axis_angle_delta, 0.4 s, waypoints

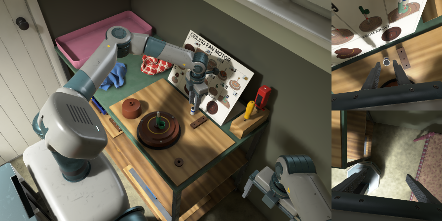R 448 -337 245, 0 0 -100, 0 -100 0, 128. L 677 214 79, 0 0 -100, -25 -97 0, 40. Base. Camera 28 -390 1075, 40 51 -76, 79 -62 0

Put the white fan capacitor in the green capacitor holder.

right position: 0.0 0.0 0.0; rotation: -0.50 -0.86 0.03 0.1
left position: 0.0 0.0 0.4; rotation: 0.00 0.00 1.00 17.8
base: 0.0 0.0 0.0
